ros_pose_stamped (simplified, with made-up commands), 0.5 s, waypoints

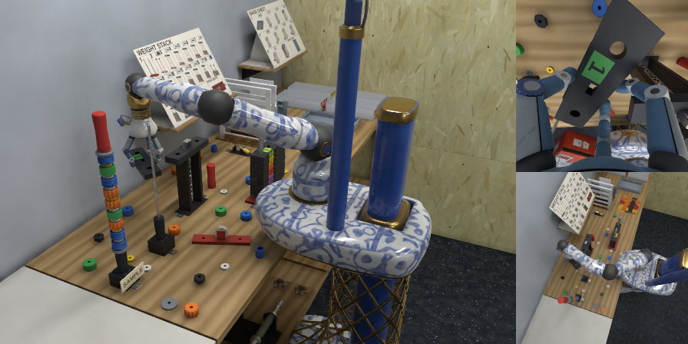R 588 148 242, 0 -1 -100, -53 -85 1, 50, tips 0 -46 147, 16 19 144, -22 18 144. Base. Camera -384 1286 955, 40 -79 -46, -90 -45 0
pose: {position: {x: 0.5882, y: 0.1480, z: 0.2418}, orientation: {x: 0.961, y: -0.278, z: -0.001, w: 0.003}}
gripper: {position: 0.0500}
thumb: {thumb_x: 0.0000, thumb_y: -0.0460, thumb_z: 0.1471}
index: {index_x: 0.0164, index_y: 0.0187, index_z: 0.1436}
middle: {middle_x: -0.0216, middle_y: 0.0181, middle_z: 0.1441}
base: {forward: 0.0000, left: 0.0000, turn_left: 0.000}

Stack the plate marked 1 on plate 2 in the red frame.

pose: {position: {x: 0.5229, y: 0.0855, z: 0.3167}, orientation: {x: 0.997, y: 0.075, z: -0.005, w: 0.003}}
gripper: {position: 0.0352}
thumb: {thumb_x: 0.0000, thumb_y: -0.0143, thumb_z: 0.1373}
index: {index_x: 0.0072, index_y: -0.0060, index_z: 0.1336}
middle: {middle_x: -0.0137, middle_y: 0.0014, middle_z: 0.1373}
